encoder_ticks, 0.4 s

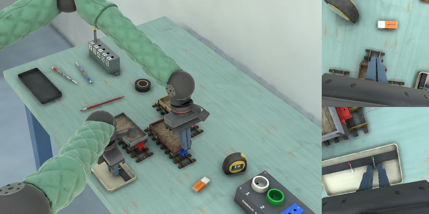R joints 110 9 -114 104 -83 59 51, 681 189 20, 13 11 -98, 65 -76 0, 14. L joints 113 44 -120 91 109 -61 -11, 899 274 76, 17 -20 -96, -77 -64 0, 1. Torso joints 523. Camera 864 -788 1144, -4 75 -66, 99 9 5
3304,2152,748,3228,1103,2722,2626,14,3332,2552,678,3078,3286,1354,1920,1,523

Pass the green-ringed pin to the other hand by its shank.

3302,2151,748,3227,1103,2722,2625,0,3334,2550,665,3079,3289,1367,1919,0,523
